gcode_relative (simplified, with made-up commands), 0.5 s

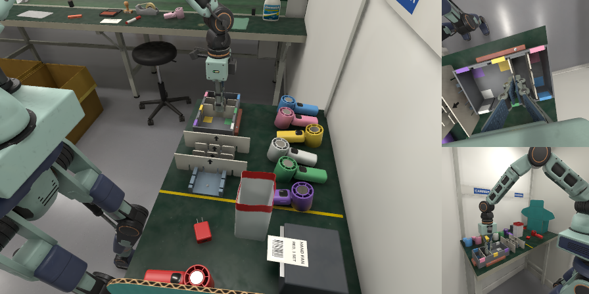R 417 397 853, 0 0 -100, -1 100 0, 3. Base. Camera 555 -301 1362, -14 70 -71, 98 18 -1

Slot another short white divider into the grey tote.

G91 G1 X-0.1 Y0.0 Z6.9 A0.0 B0.0 C0.0 S16.0
